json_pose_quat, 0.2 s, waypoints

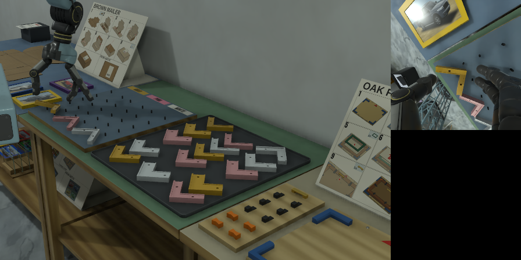R 341 578 78, -26 -7 -96, 93 -28 -23, 88, tips 0 -57 176, 30 55 178, 0 55 178, -30 124 157. Base. Camera 117 -1204 693, 36 85 -40, 92 -39 1
{"arm": {"position": [0.341, 0.578, 0.078], "rotation": [0.050, -0.789, -0.600, 0.127], "gripper": 0.088, "thumb": [0.000, -0.057, 0.176], "index": [0.030, 0.055, 0.178], "middle": [0.000, 0.055, 0.178], "ring": [-0.030, 0.124, 0.157]}, "base": [0.000, 0.000, 0.000]}

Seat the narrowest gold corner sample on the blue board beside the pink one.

{"arm": {"position": [0.341, 0.581, 0.078], "rotation": [0.036, -0.813, -0.567, 0.129], "gripper": 0.089}, "base": [0.000, 0.000, 0.001]}
